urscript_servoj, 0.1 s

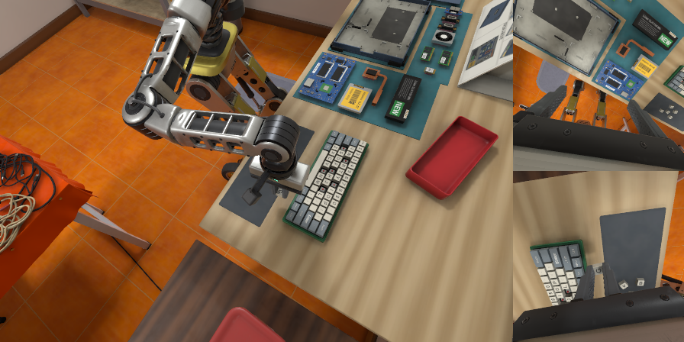R joints -33 74 43 95 -103 100 -85, 306 -564 880, 0 -1 -100, -98 19 0, 16. L joints 118 10 -90 83 -63 98 -105, 403 -14 1090, 0 0 -100, 0 -100 0, 110. Torso joints 354. Base. Camera 363 -791 1424, -20 43 -88, 97 23 -11
servoj([-0.5832, 1.2999, 0.7592, 1.6522, -1.7916, 1.7453, -1.4871]) # right
rq_move(218) # right
servoj([2.0645, 0.1768, -1.5662, 1.4434, -1.0971, 1.7177, -1.8385]) # left
rq_move(0) # left
set_torso([0.354])
set_base([0.000, 0.000, 0.0000])

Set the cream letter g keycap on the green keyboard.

servoj([-0.5511, 1.5322, 0.5270, 1.6398, -1.6025, 1.5491, -1.2860]) # right
rq_move(236) # right
servoj([2.0640, 0.1778, -1.5662, 1.4441, -1.0971, 1.7172, -1.8388]) # left
set_base([0.000, 0.000, -0.0001])
